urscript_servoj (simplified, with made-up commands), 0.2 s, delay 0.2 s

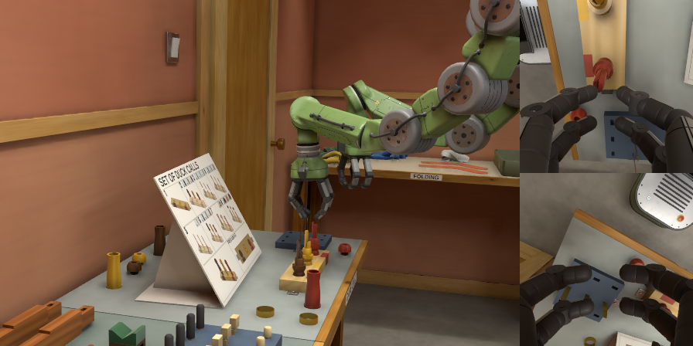R joints 15 -28 59 80 122 146 -13, 409 -285 987, 0 1 -100, -50 87 0, 24, tips 19 -20 131, 18 20 131, -18 20 131, -18 -20 131. L joints -34 24 21 55 141 126 -14, 491 -108 948, -9 -7 -99, 99 -7 -8, 18, tips 19 17 146, 18 -17 147, -18 -18 146, -18 17 146. Torso joints 847. Base. Camera 205 1490 1301, 26 -95 -15, -96 -26 3
right: servoj([0.2626, -0.4809, 1.0343, 1.3962, 2.1305, 2.5414, -0.2279])
right: rq_move(206)
right: set_thumb([0.019, -0.020, 0.131])
right: set_index([0.018, 0.020, 0.131])
right: set_middle([-0.018, 0.020, 0.131])
right: set_ring([-0.018, -0.020, 0.131])
left: servoj([-0.5891, 0.4113, 0.3620, 0.9623, 2.4686, 2.2050, -0.2363])
left: rq_move(218)
left: set_thumb([0.019, 0.017, 0.146])
left: set_index([0.018, -0.017, 0.147])
left: set_middle([-0.018, -0.018, 0.146])
left: set_ring([-0.018, 0.017, 0.146])
set_torso([0.847])
set_base([0.000, 0.000, 0.0000])

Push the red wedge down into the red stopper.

right: rq_move(207)
right: set_thumb([0.019, -0.021, 0.131])
right: set_index([0.018, 0.020, 0.130])
right: set_ring([-0.018, -0.021, 0.131])
left: servoj([-0.5869, 0.4192, 0.3631, 0.9456, 2.4736, 2.2072, -0.3002])
left: set_middle([-0.018, -0.017, 0.146])
set_base([0.000, 0.000, 0.0001])
